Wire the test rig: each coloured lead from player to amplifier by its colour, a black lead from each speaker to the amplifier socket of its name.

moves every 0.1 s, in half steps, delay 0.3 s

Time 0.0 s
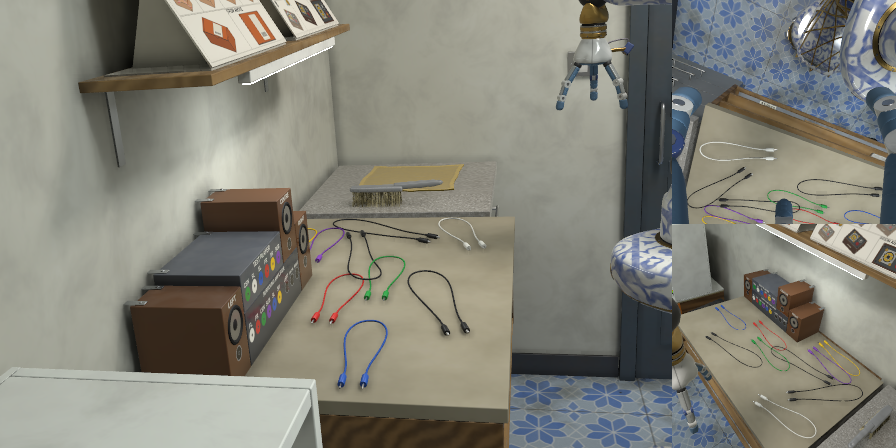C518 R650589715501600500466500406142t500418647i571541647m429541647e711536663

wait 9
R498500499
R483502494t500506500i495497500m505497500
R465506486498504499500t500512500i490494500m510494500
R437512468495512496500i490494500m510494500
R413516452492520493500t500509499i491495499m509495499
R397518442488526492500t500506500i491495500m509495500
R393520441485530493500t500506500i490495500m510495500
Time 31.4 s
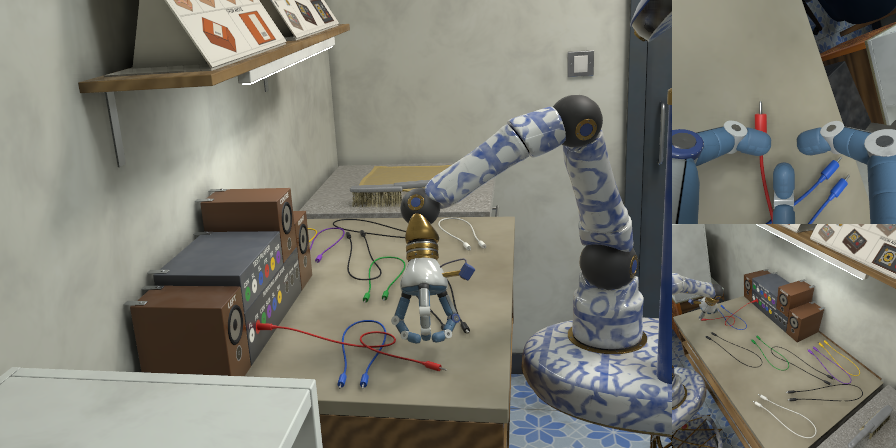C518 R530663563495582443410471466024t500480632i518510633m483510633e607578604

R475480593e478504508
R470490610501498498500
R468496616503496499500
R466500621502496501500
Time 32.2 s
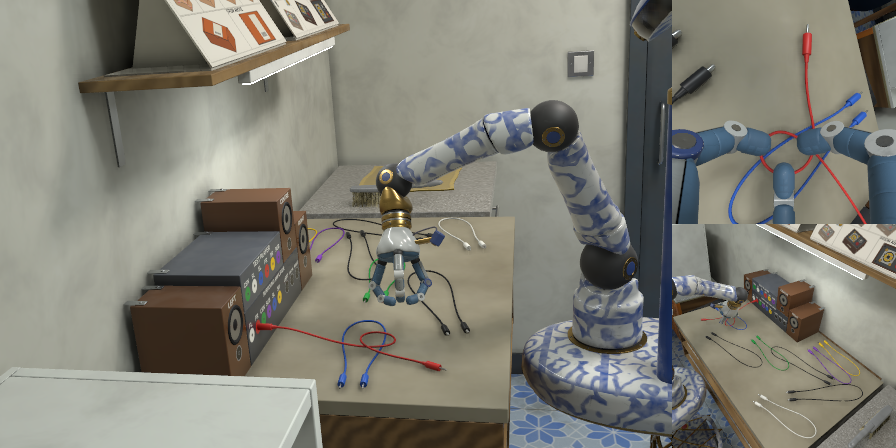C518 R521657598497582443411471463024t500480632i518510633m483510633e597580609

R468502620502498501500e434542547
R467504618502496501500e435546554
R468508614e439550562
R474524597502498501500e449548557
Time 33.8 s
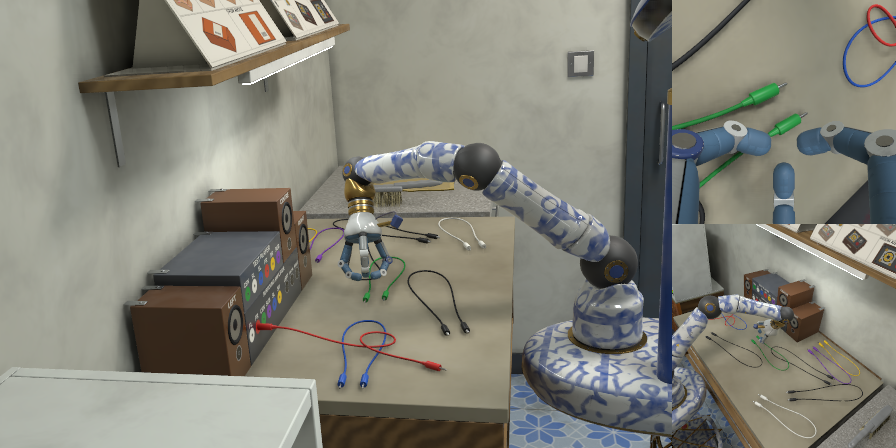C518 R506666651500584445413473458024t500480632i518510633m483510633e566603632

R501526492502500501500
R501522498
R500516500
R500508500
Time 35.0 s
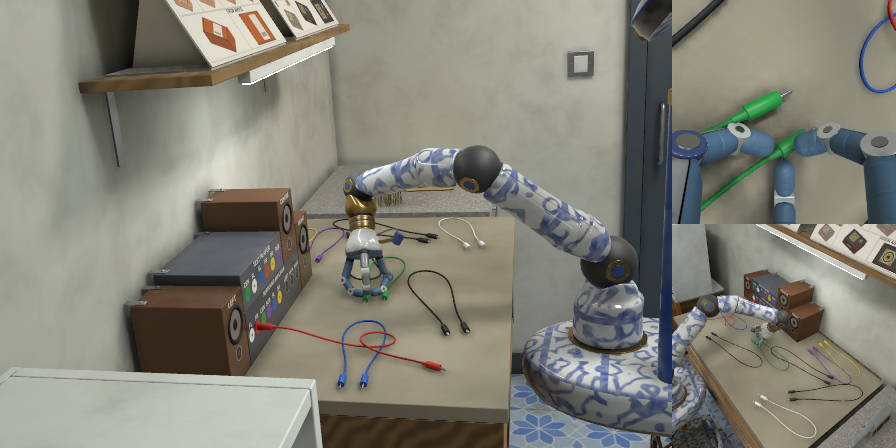C518 R506674647500584446413474458017t500483632i514508633m486508633e565603629

Rt500504500m502499500
Rt500500499i497498499m502499498
R501504498t500503498i494496497m506496496
hold
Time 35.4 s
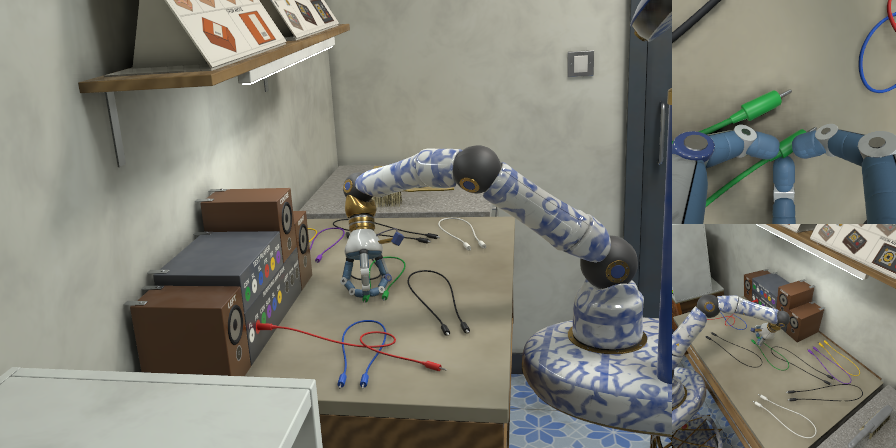C518 R506674647500584446413473458011t500487633i514509633m489506633e565603629

Rt500503498
hold
hold
R500494500
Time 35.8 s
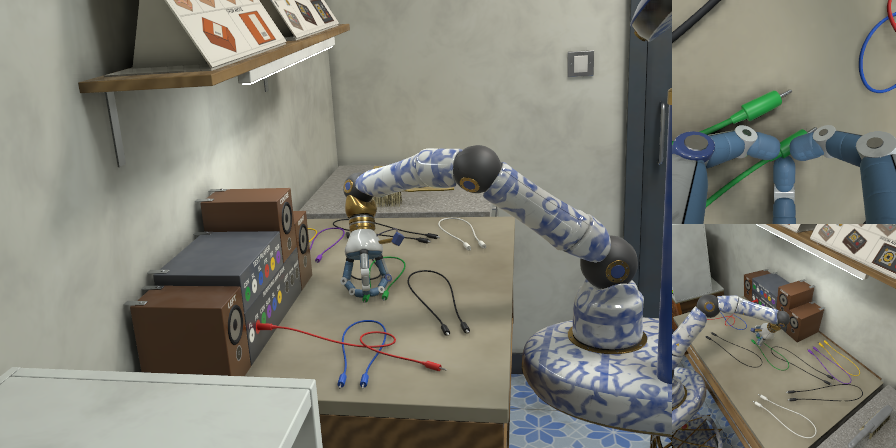C518 R506674647500584446413473458009t500488632i511507631m489506633e565603629

R500482500
R501470498t500503498i498499500m505497496e503494497
R500464500t500504498i497498499m505497496e505494497
R498462499m506496496e506492500
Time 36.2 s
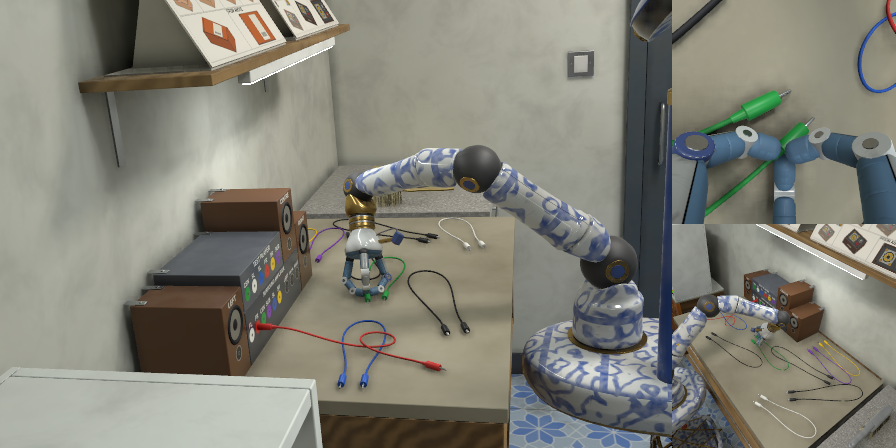C518 R506674647500584446413473458005t500488632i509505630m492505632e565603629

R500460500t500505497i497498498m506495495e508492503
R500462500t500505497i497498498m507494494
R500468500t500506497i496498498m508494494
R500480500
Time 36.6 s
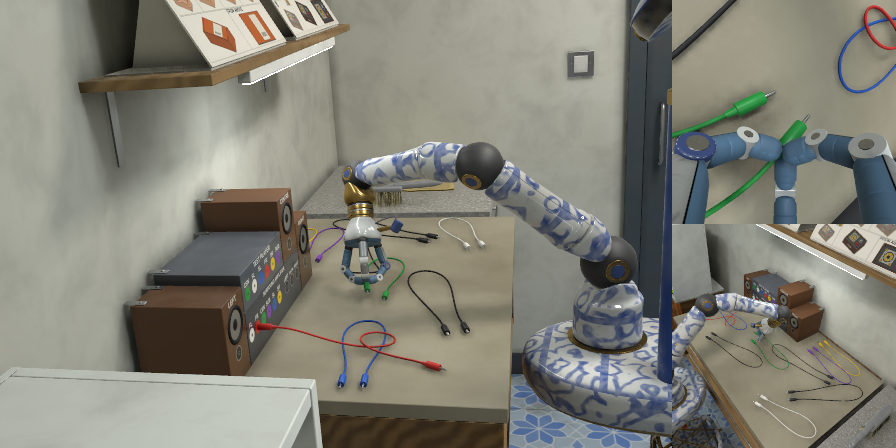C518 R506666647500584446413473458003t500489632i507504629m492506632e566602629

Ri496498498
Rt500506496m509493493
hold
R499498497
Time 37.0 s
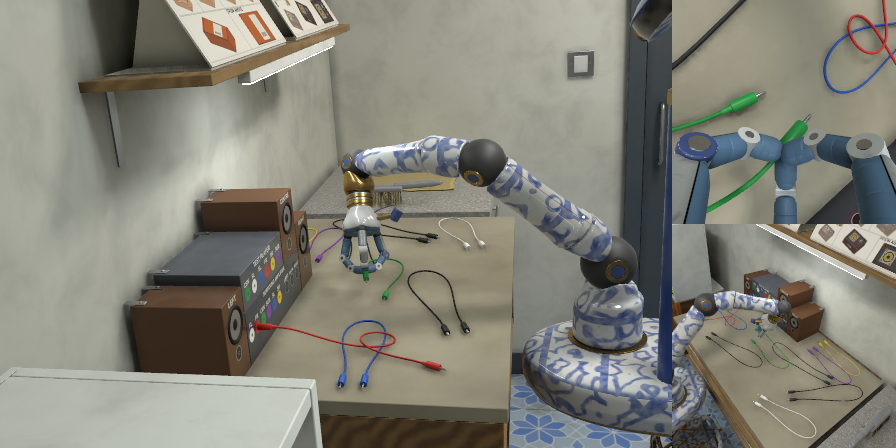C518 R506660647500584446413473458002t500490632i506503629m492506633e568600629

R496488486498504499500
R491478470498510499500
R484478446498530499500
R479482425496550499500
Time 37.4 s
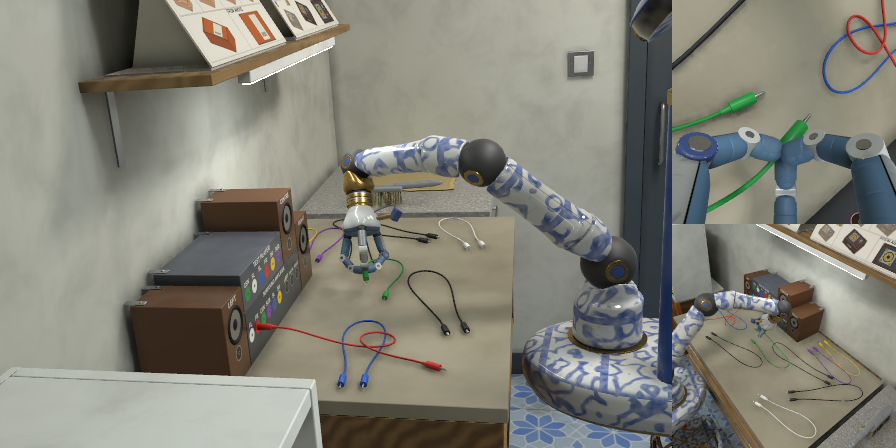C518 R505660647500584446413473459001t500490632i506503629m493506633e568600629

R477486418494562498500t500507496i495498497m510493492e552454433
R477492423494566498500t500508495i494497496m511492491e558458433
R479496425494568498500t500509494i493496495m512491490e567460438
R481496430494568500500t500509494i492496494m513491489e571464446
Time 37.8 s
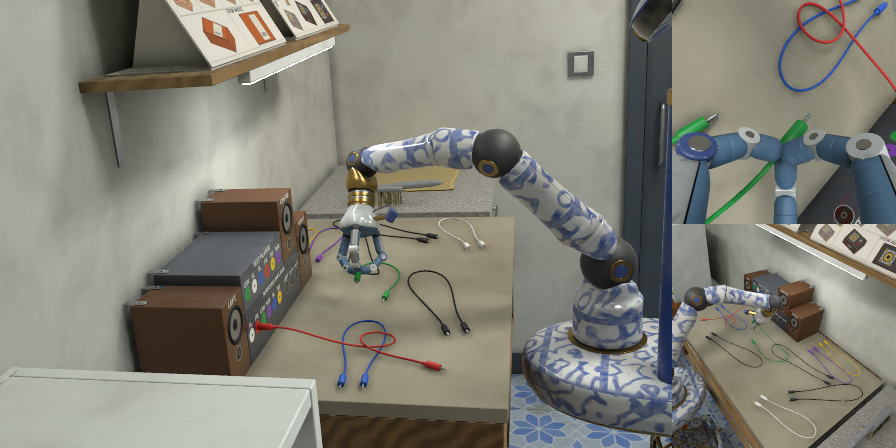C518 R501656634486583446405473484001t500490632i506503629m493506633e574594622

R482496435496566501500
R480498434496566501500
R477498435495568503500
R473498436495568503500e544498437
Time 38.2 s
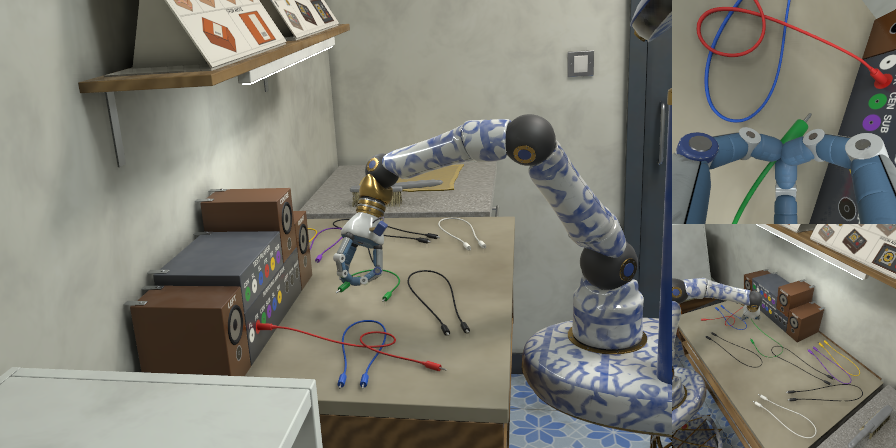C518 R496655618461581455409475533001t500490632i506503629m493506633e587586609

R464496437497568503500e528518417
R455496439496566505500e511542398
R442494447496566505500
R430498456498564506500
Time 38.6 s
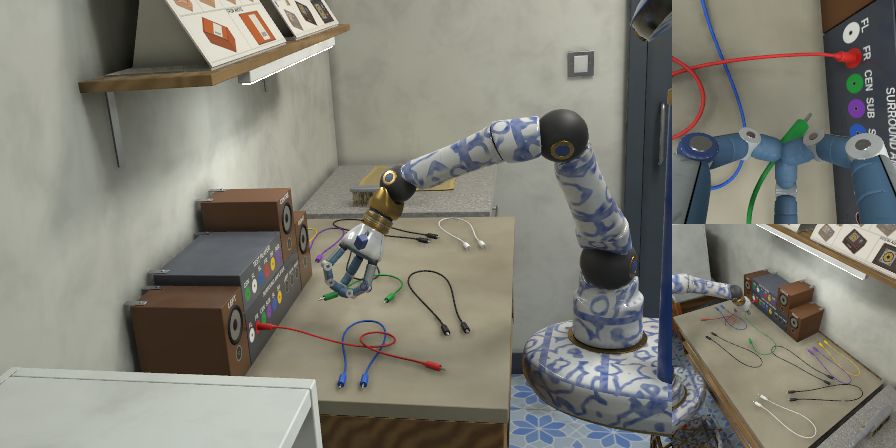C518 R490655605444579476436477574001t500490632i506503629m493506633e599583598

R429516474498556506500
R437530492498544506500
R455534502499526504500
R475528504
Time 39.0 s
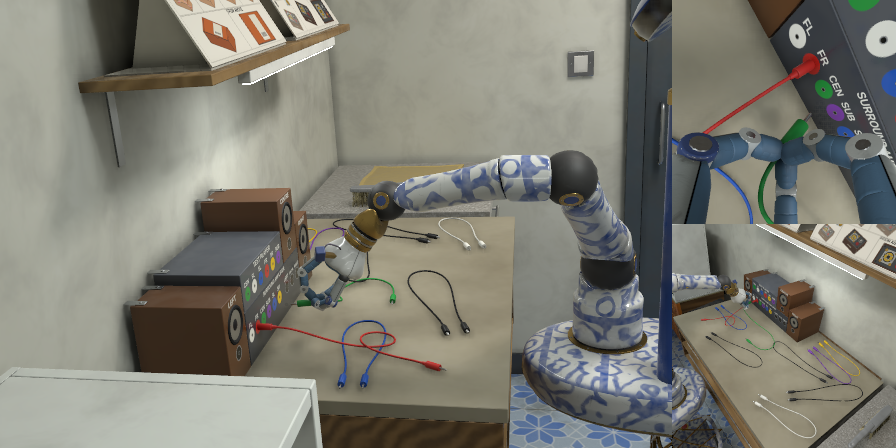C518 R477655595437578504478477595001t500490632i506503629m493506633e596597575

R491514503t500508495i493497496m511491491
R497504501t500507496i495498497m509492492
hold
Ri494497497m510492492
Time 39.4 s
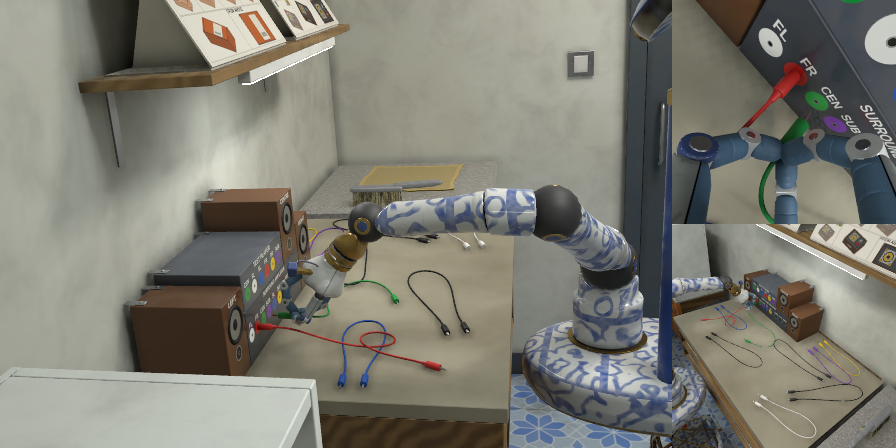C518 R468661596437576514494478597001t500490632i506503629m493506633e587610568

hold
R497500501
R491502503501498503500i494497496
R488502504t500508495
R488502504499498502500
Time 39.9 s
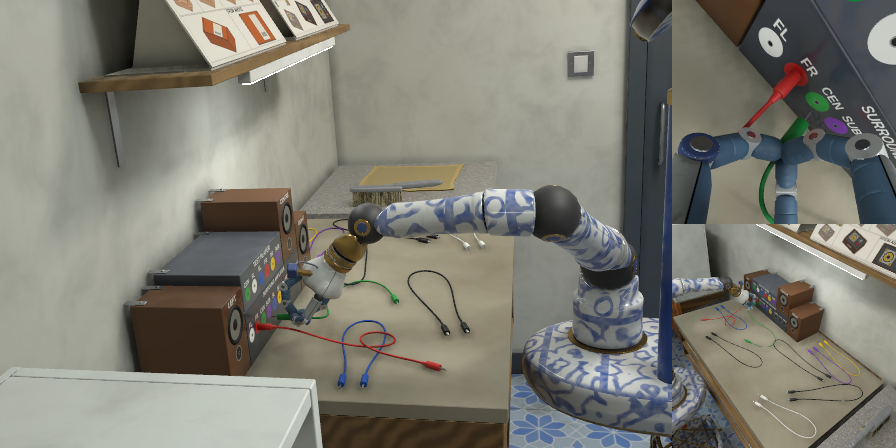C518 R468661596437576514494478597001t500490633i506503630m493506634e587610568

R490502505
R492504506
R494506504
R494506504
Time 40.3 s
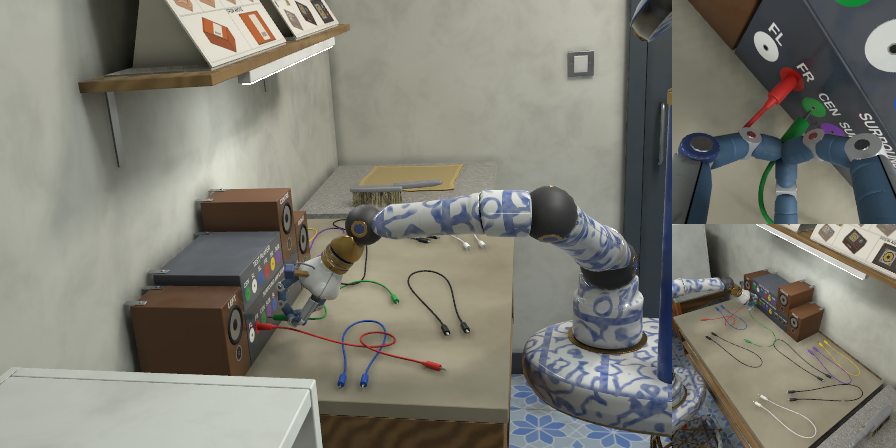C518 R466662596436575513493477597001t500491633i506503630m493506634e585610569

R494504504
R495502503
R496500501
R494498500
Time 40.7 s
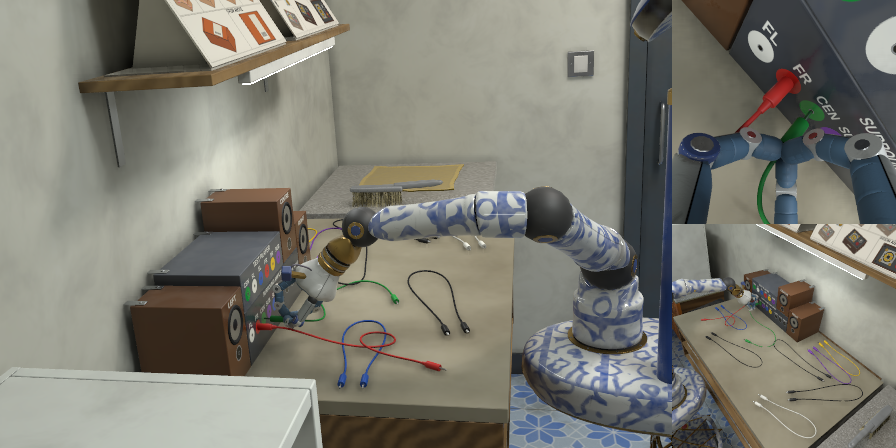C518 R464663597435575513493478597001t500491633i506503630m493506634e584611570

R494498500
R496498501t500508494i493497495m511491490
Rt500509493i492496494m512491489
Rt500510493i491495493m513490488
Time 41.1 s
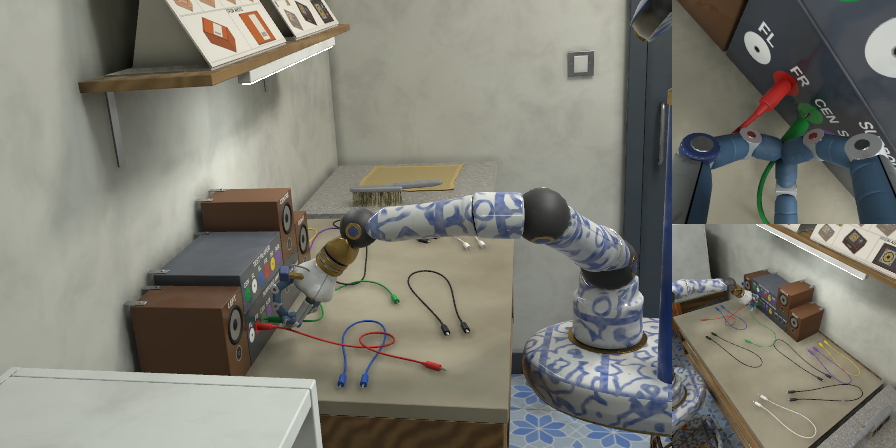C518 R463663597436575513493478597001t500491633i506503630m493506634e583611571

Ri490495493m514490488
Rt500512491i488494490m516488485
R497498501t500517486i482490483m522485477
R495500503t500518485i481490482m523484475
R491500503
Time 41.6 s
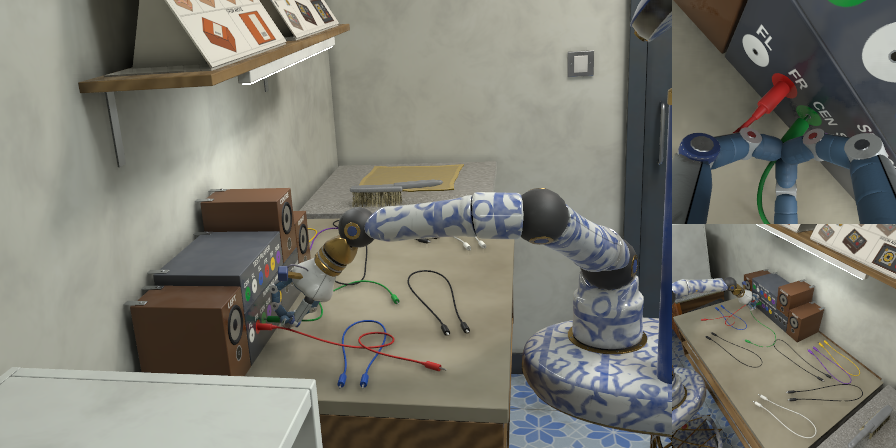C518 R463663598436575513493478597000t500491633i506503630m493506634e582612571

R486502504t500520484i480489480m525484473
R484502505t500522481i478488476m527482468
R482504504t500523479i476487473m529481464
R482504504t500524477i475486471m529481462
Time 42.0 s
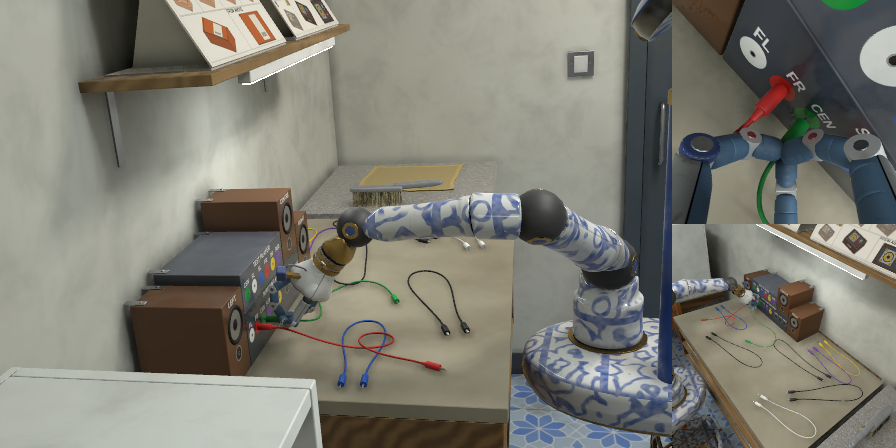C518 R462663598436576513493478597000t500491633i505503630m493506634e582612571

R482504504
R481506506
R484504505
R489502503
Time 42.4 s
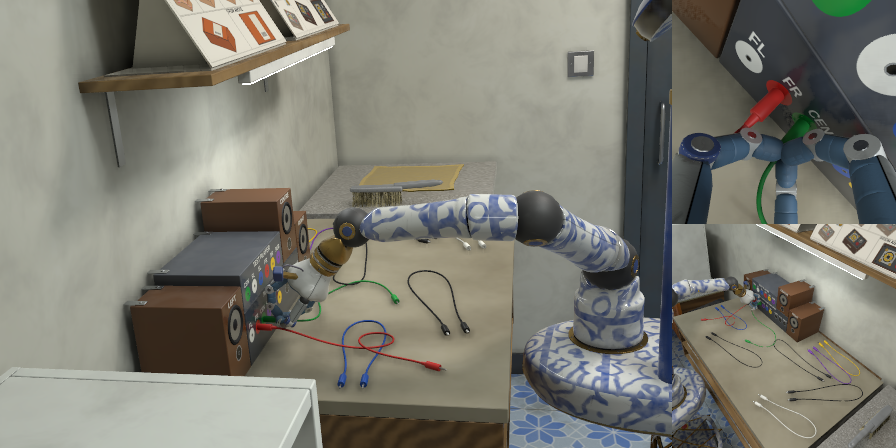C518 R461663598436576512493478597000t500491633i505503630m493506634e580613572

R496500501
R499500502
R504498501e504504493
hold
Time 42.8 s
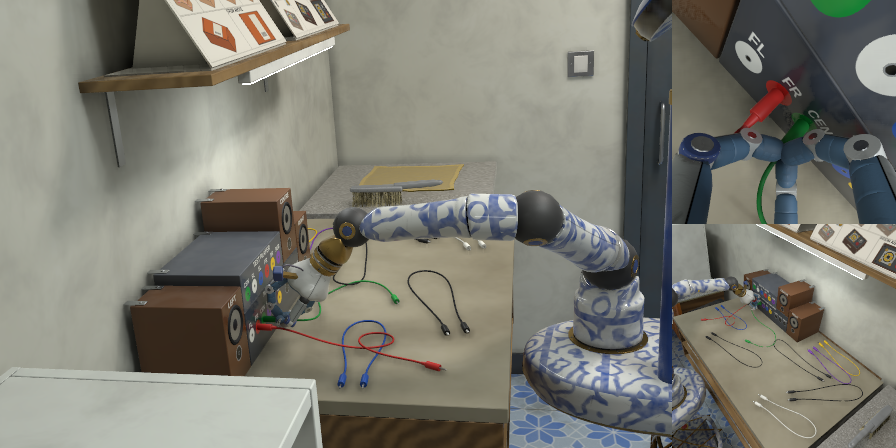C518 R461663598436576512493478597000t500491633i505503630m493506634e580613572

Rt500523479i476486473m528481464
Rt500520483i479488479m525482470
Rt500518485i481489482m524483474
hold
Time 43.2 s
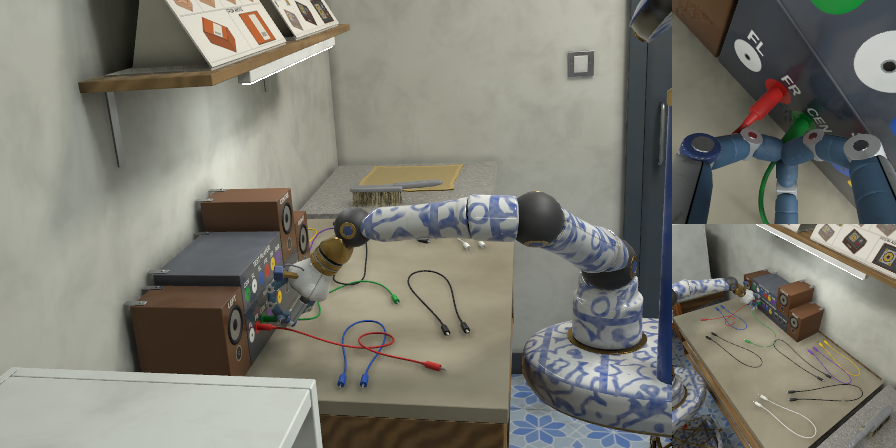C518 R461663598436575513493478597000t500492633i505503630m494507634e581613571

Rm524483473
Rm523484474
Rt500511490i488494489m515488482
Rt500498497i502502498m500497493
Rt500489499i511507501m490503497
Rt500488500i512508503m488504498
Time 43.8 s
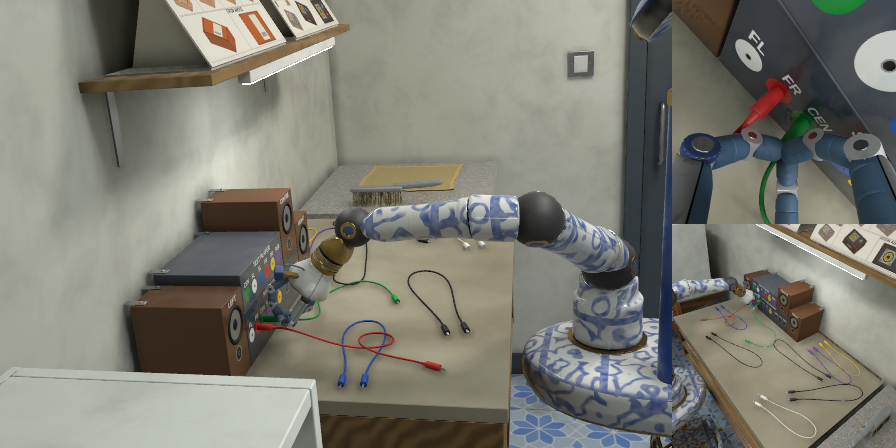C518 R461663598436575513493478597000t500491633i506503631m494507635e581613571

Rt500488502m488504501
Rt500491502i505503502m494502501
Rt500493502m498501501
Rm501500500
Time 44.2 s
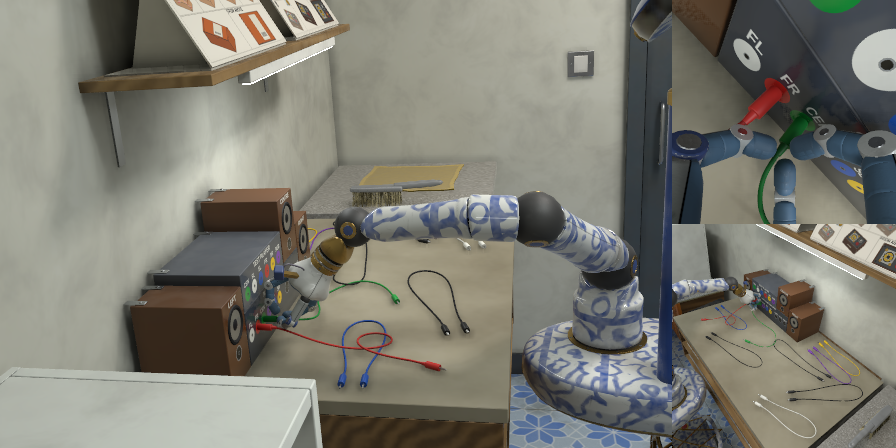C518 R461662598435575513493478597017t500483631i514508632m486509632e581613571

R504500495t500495502
R508500494
R515496494
R521490494
